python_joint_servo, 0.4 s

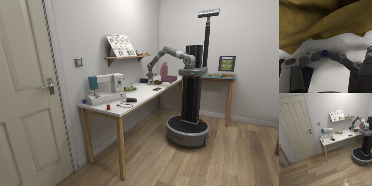R joints 103 65 6 69 -22 55 -151, -54 -670 11, 0 0 -100, 75 66 0, 24, tips 0 -25 158, 30 125 157, 0 22 160, -30 122 159. Torso joints 772. Base. Camera 1952 720 533, -75 -61 -27, -62 78 -3
arm.servo_j([1.804, 1.130, 0.112, 1.200, -0.390, 0.955, -2.632])
arm.gripper.move(0.024)
arm.move_thumb(0.000, -0.025, 0.158)
arm.move_index(0.030, 0.125, 0.157)
arm.move_middle(0.000, 0.022, 0.160)
arm.move_ring(-0.030, 0.122, 0.159)
torso.move(0.772)
base.move(0.000, 0.000, 0.000)

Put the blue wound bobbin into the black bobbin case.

arm.servo_j([1.797, 1.125, 0.105, 1.210, -0.392, 0.939, -2.617])
arm.gripper.move(0.012)
arm.move_thumb(0.000, -0.020, 0.158)
arm.move_index(0.030, 0.125, 0.156)
arm.move_middle(0.000, 0.015, 0.160)
arm.move_ring(-0.030, 0.124, 0.158)
